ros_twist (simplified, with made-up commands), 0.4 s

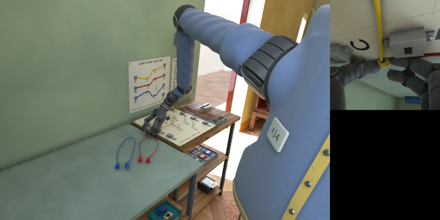R 380 -924 15, 59 21 -78, -36 93 -3, 12, tips 0 -19 159, 15 17 160, -15 15 160. Base. Camera 399 287 684, -10 -91 -40, -100 9 5

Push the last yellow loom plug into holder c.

twist: {linear: {x: 0.000, y: 0.000, z: 0.000}, angular: {x: 0.00, y: 0.00, z: 0.00}}
gripper: {position: 0.012}
thumb: {thumb_x: 0.000, thumb_y: -0.003, thumb_z: 0.000}
index: {index_x: 0.000, index_y: 0.005, index_z: 0.000}
middle: {middle_x: 0.000, middle_y: -0.009, middle_z: -0.001}
cmd_vel: {linear: {x: 0.000, y: 0.000}, angular: {z: 0.000}}
